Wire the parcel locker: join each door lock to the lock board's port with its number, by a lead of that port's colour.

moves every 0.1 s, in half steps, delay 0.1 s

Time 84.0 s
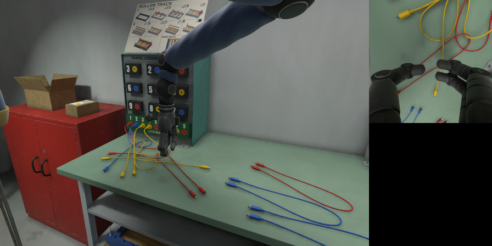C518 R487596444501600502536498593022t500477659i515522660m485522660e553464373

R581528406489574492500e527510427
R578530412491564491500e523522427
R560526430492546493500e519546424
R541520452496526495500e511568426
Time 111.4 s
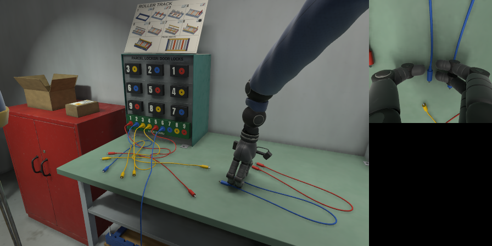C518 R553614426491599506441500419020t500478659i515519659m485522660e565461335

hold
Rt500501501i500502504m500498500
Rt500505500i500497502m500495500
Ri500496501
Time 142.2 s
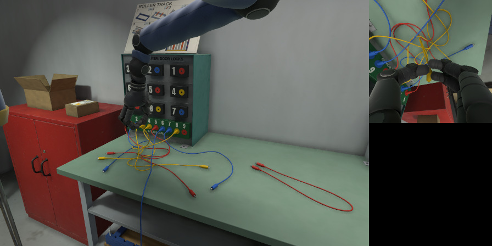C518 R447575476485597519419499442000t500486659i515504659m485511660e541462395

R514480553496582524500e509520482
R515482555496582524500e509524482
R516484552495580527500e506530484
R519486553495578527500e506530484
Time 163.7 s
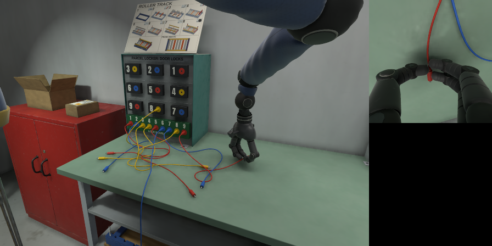C518 R564604461509599505453500588001t500486659i515505660m485513660e558476357

R396430538t500507496i500495497m500494497e492474539
R384438535m500493497
R379448533501496502500t500508496i500494497
R376456532503492505500t500508495m500492496
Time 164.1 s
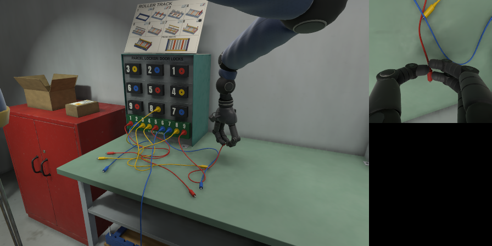C518 R541591469509599506452499588001t500486659i515505660m485513660e556471365

R374458533503488507500t500509495e486498536
R370460535506484508500i500494497m500491496e485496538
R370462535507482510500t500510494i500493496e484500536
R370466535508480512500m500490495e483506535
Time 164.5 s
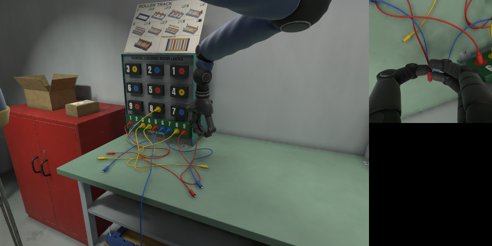C518 R514584476503599511444493582000t500486659i515504660m485513660e553470372

R370468535510480511500t500511493i500492495e483506535
R370470535510480511500e480508538
R371472537510480511500t500511494e478508542
R373474540511480510500t500512493i500492495m500489495
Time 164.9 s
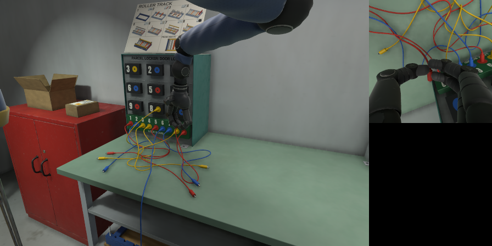C518 R487578484494598517433483572000t500486659i515504660m485513660e548471381

R372476543511480508500t500511493m500490495
R371476546511480508500t500510494i500493496
R374478547513482509500t500507496i500496498m500493497e466514549
R375478549513482509500e462514551
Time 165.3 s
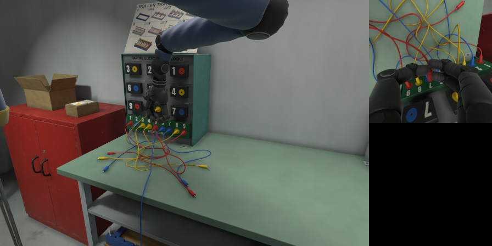C518 R460573494485596523425474561000t500486659i515504660m485513661e541474393

R377480554512482507500e455514559
R382482558512484506500t500506496e450516562
R392486567511488504500e444514564
R410488572508492503500e441508563
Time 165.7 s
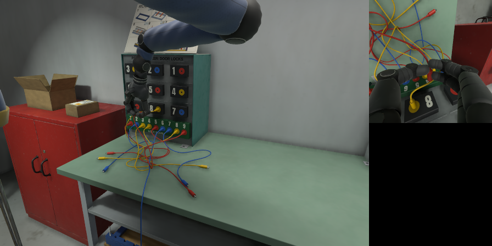C518 R436570507478593528420466549000t500486659i515504660m485513661e529476407

R439492571t500508496i500495497e448506554
R468494564503498501500t500509495i500494496m500492496e461502539
R493496545i500495497m500493497e477502522
R501496526i500494496m500492496e489502510
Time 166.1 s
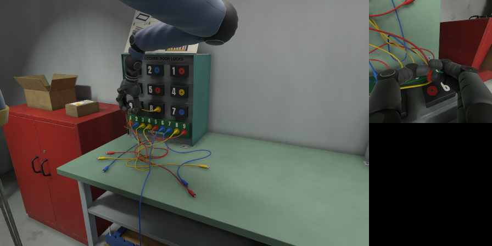C518 R428570520477593529419465547000t500486659i515504660m485512660e520476416

R501496511t500510494i500493496e498502501
Rt500512493i500492495m500491495
Rt500513492m500490494
Ri500491494m500489494
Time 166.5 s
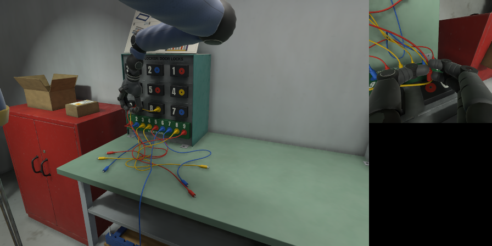C518 R428569521477593530419465547000t500486659i515504660m485512660e519476417

Rt500513492
hold
R499498503500498500500
R502496508502494499500
R503496516503492496500t500511493i500493495m500491495
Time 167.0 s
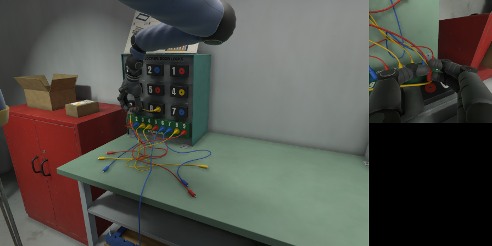C518 R428569522476593530419464546000t500486659i515504660m485512660e519476417

R505496520503494496500t500508496i500496497m500494497
R504496518501496497500
R504498514500498500500t500509495i500494497m500493497
R502496510t500510494i500493496m500492496
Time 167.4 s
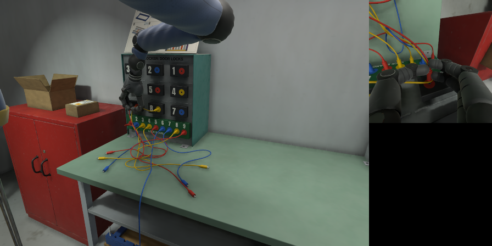C518 R430569526477593530416465543000t500486659i515504660m485512660e518475418

R503494512t500511493i500492495m500491495
R505492515t500513492i500491494m500490495
R508492521m500489494
R508492521
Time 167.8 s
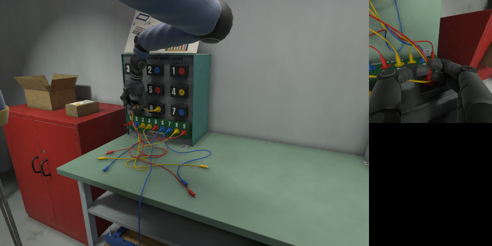C518 R431569528476593530416465542000t500486659i515504660m485512660e517474419

R506494517
hold
hold
R507494519
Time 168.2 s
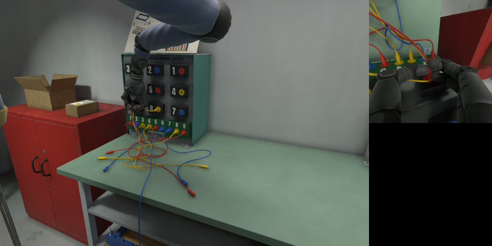C518 R431569528476593530416465542000t500486660i515504660m485512660e517475419

R508494521
R508494523
R509494524
hold
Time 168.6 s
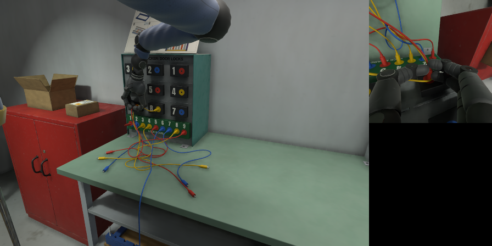C518 R431569529476593530416465542000t500486659i515503660m485512660e516475419

hold
R504496514t500512493i500494496m500491495
R500496504t500504496i500503498m500498497
R499496503t500495498i500514500m500506499
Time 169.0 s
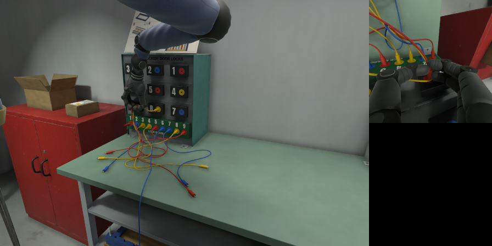C518 R431569529476592530417465543000t500486659i515504659m485512660e517475419

R499496503t500492500i500517501m500509500
Rt500491501i500517501m500510501
R497494493t500493501i500509501m500508501
R494486478t500495500i500503500m500503500e510492493
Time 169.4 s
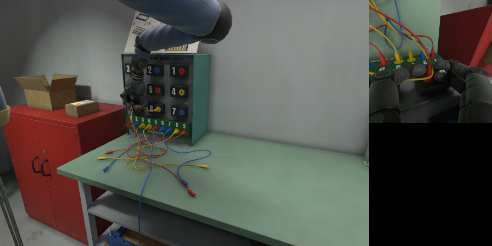C518 R432569529476592530417465542023t500477659i515522660m485522660e517475419

R495478462i500499500m500499500
R500482429498504501500m500499500
R508492401494510501500t500501500m500499500
R523508381488524503500t500503500e552512442
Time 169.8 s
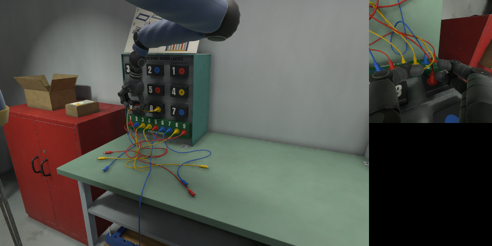C518 R432566516477593530418465546025t500474658i515521660m485522660e525474412

R538520376482540504500e552516438
R551530378476556505500e548520437
R558534384472564507500e541522441
R565536389471570505500e539492451
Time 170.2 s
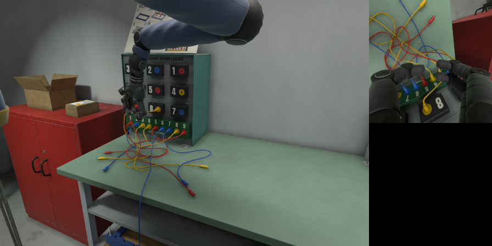C518 R443571490483596523442471576022t500477658i515521660m485522660e535477399

R572540390472574502500e539476452
R575538396473574499500e538458458
R577542397474574497500e533456462
R579542400476576496500e530462461
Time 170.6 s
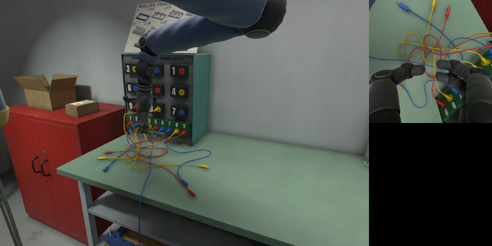C518 R459580468492599512491487599022t500477658i515521660m485522660e544470389

R582544401479576492500e530490452
R584544402480574492500e529498449
R581544409484570490500e524488458
R576542417486562489500e522492458
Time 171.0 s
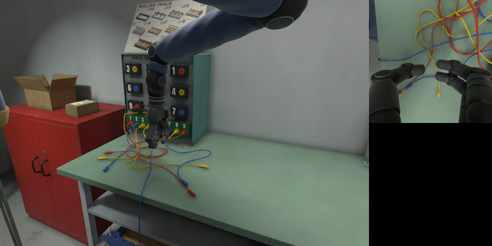C518 R477590448500600501543499590022t500477658i515521660m485522660e550467379

R568540428489552490500e522516449
R553534444492536493500e518544445
R538526458495520494500e514568440
R528522467497512495500e508586437
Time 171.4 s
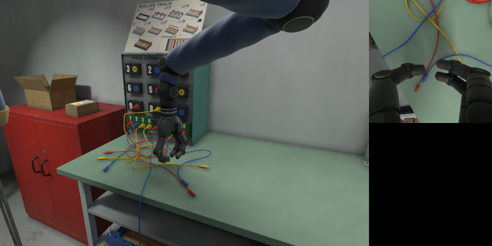C518 R489598435505600495566501575022t500477658i515521660m485522660e554474368

R521520474498508496500e505566449
R514516482e505522473
R505506491e505496491
R499500498
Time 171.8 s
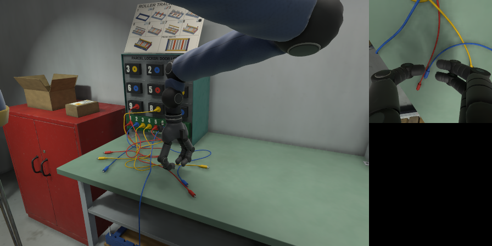C518 R493602431506600494569500572022t500477658i515521660m485522660e555482362

hold
hold
R501500493e505496491
R506504488500502500500e508486489
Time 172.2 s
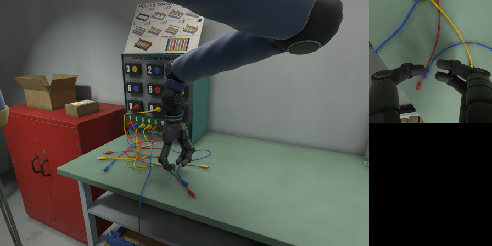C518 R494602431506600494569500573022t500477658i515521660m485522660e555481361

R509510482500504500500e510478489
R515512480500506500500e509486482
R516516477500506500500e508500474
R514520478500506500500e507508472
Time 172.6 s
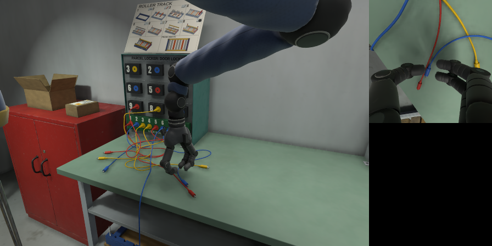C518 R497605427506600493572500570022t500477658i515521660m485522660e557479359

R511526481502506499500
R507528488t500503500i500496500m500496500
R502526495500502500500t500504500i500495500m500495500
R496524502500502500500
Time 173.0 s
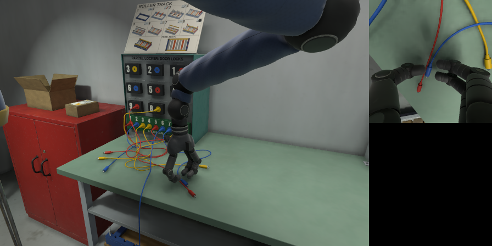C518 R499611424506600494574500568017t500479658i515519660m485519660e557481356

R495518504t500503500i500495500m500495500
R496508502t500503500i500495500m500495500
R498500501t500503500i500496501m500495500
Rt500504500i500496501m500495500
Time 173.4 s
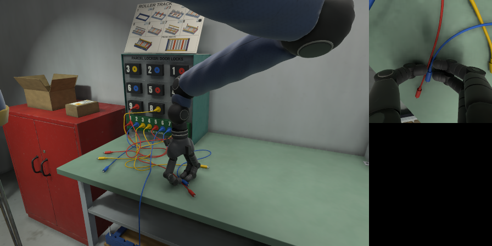C518 R499614425506600494574500567008t500483658i515513659m485513660e556483356

Rt500504500i500496501m500495500
Rt500504500i500496501m500501500
Rt500499500i500496501m500501500
Ri500495500
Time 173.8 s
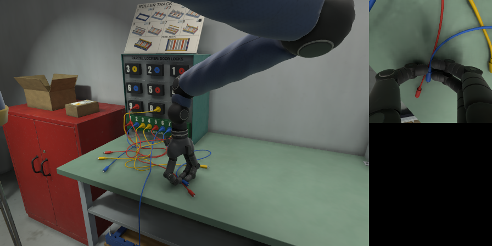C518 R499614425506600494574500567005t500484659i515509660m485513660e556483356

Ri500495500
Ri500495501
R496498497t500503499i500499500m500498499
Rt500508497i500497498m500494497
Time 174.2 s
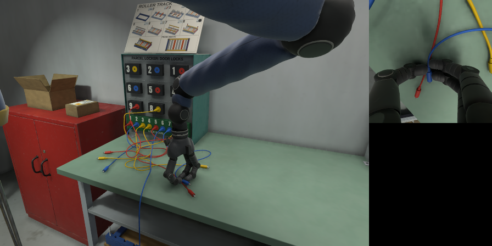C518 R499614425506600494574500567004t500483659i515505660m485513660e556483356

Rt500513494i500494495m500490495
Rt500513493i500492495m500490495
Rt500512493m500490495
Rt500509495i500494497m500492497
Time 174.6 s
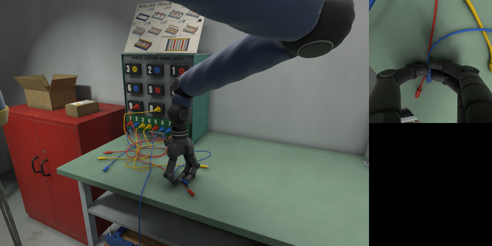C518 R499614425506600494574500567000t500486658i515504659m485511659e556483356

R501490497t500508496i500495498m500493497
R504482494t500505497i500497499m500495498
R507472488
R507466486t500506497
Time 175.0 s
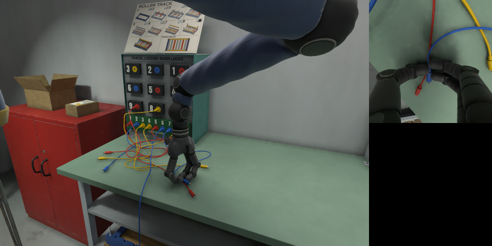C518 R500611424506600494574500567000t500486659i515505659m485511660e557481354

R506470488
R504478494
R500488496
R499494498
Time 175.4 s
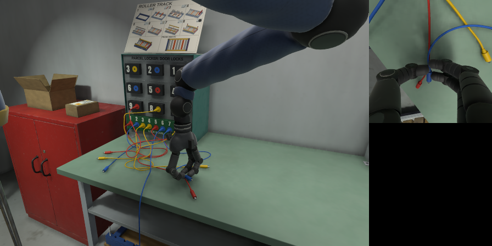C518 R501606422506600494574500567000t500486659i515505660m485511660e559479352

hold
hold
hold
R497502499e501496502
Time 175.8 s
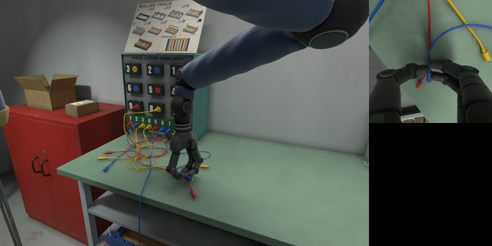C518 R501606422506600494574500567000t500486659i515505660m485511660e559479352

R497510499
R497520499
R497524499
R497520499
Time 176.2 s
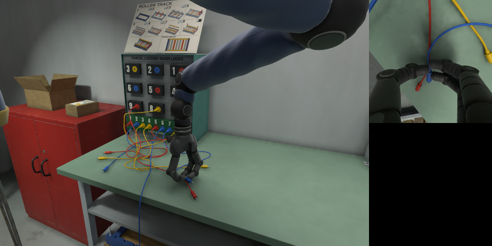C518 R501611422506600493574500567000t500486659i515505660m485511660e558480353

R497514499t500506497
Rt500502498i500501499m500498499
Rt500496499i500510500m500505499
Rt500492501i500515501m500509500
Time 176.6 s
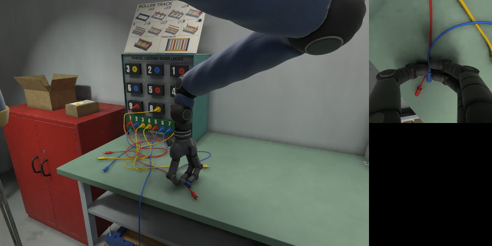C518 R501613422506600494574500567003t500485659i515508659m485513660e558482353

Rt500492501i500515501m500509500
Rt500495500i500509500
Ri500504500
hold
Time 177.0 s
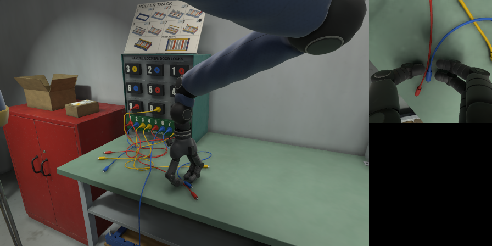C518 R501613422506600494574500567021t500477659i515521660m485521660e558482353

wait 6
R497490499
R497484499
R496478502
R498478505
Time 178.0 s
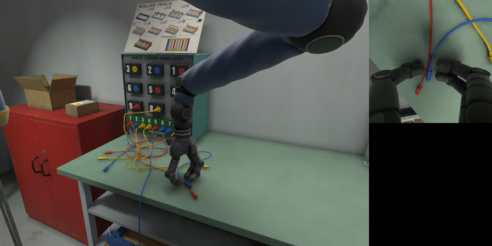C518 R501611422506600494574500567022t500477658i515521660m485521660e558480353

R502484513
R502496514
R501506511
R497512504
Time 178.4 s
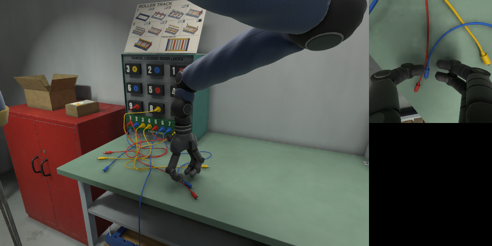C518 R502609425506600494574500567022t500477658i515521660m485521660e558480354

R496514500
R496512497
R496508497
R497504499
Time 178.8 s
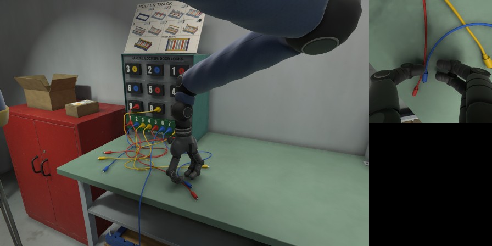C518 R502612425506600493574500567022t500477658i515521660m485521660e557482355

hold
hold
hold
R503500496495500504500
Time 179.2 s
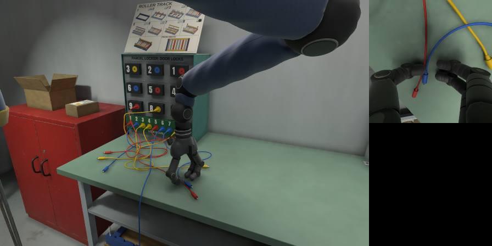C518 R502613425506600494574500567022t500477658i515521660m485521660e557482355

R506500493493500508500
R506500493492500511500e502494499
R506500493492500511500
hold
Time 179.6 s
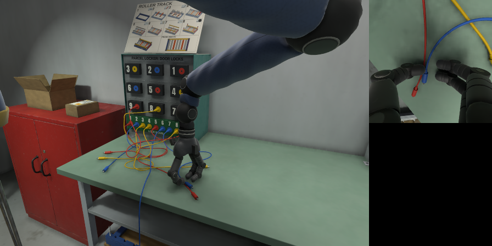C518 R503613424499599488574509567021t500477658i515521659m485521660e557481355

R498500496496500502500
hold
Rt500506500i500496501m500495500
hold
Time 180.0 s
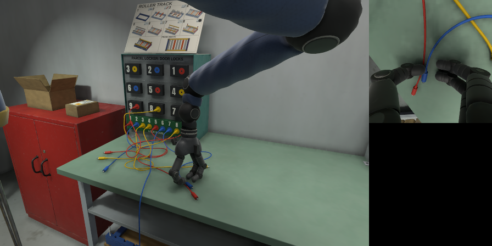C518 R503613424498599487574510567020t500478658i515520659m485521660e557481355

Rm500495500
Rt500503500i500496501m500495500
Rt500503500i500496501m500495500
Rt500503500i500496501m500495500
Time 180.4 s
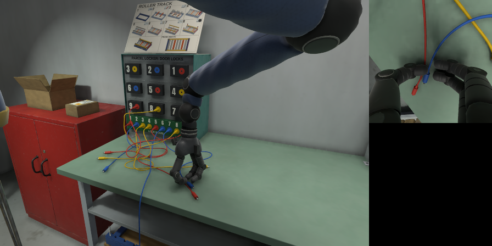C518 R503613424498599487574510567008t500484659i515514659m485514660e557481355

Rt500504500i500496501m500495500
Rt500504500i500496501m500495500
Rt500504500i500496501m500495500
Rt500498500i500495501m500499500
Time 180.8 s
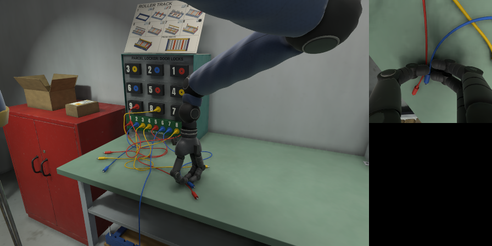C518 R503613424498599487574510567000t500487659i515510660m485510661e557481355

Ri500495500m500501500
Ri500495499
Rt500503499i500499499m500498499
Rt500505498i500499499m500496498
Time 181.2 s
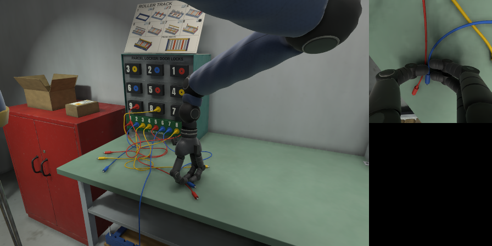C518 R503613424498599486574511567000t500485659i515506660m485510661e557481355

R496500497
R496500497
R496500495i500498499
R493500494t500504498m500496499
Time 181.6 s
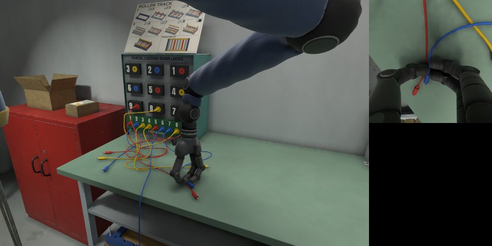C518 R503613423498599486574511567000t500487658i515506660m485509660e557481355

Rt500503499i500499499m500497499
R494500496
R494500496
hold
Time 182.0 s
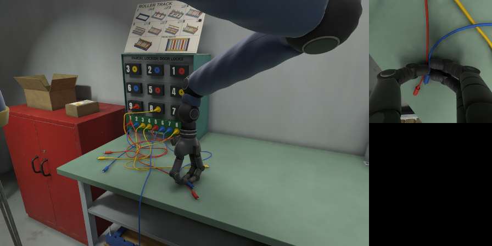C518 R502613423498599486574511567000t500487658i515507659m485509660e557481355

R496500495
hold
hold
hold
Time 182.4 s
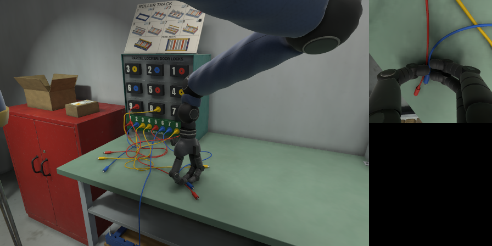C518 R502613423498599486574511567000t500487658i515507659m485509660e557481354

R501488502502494499500
R505478506504488498500
R517472523506470495500i500498499
R530478535508452494500
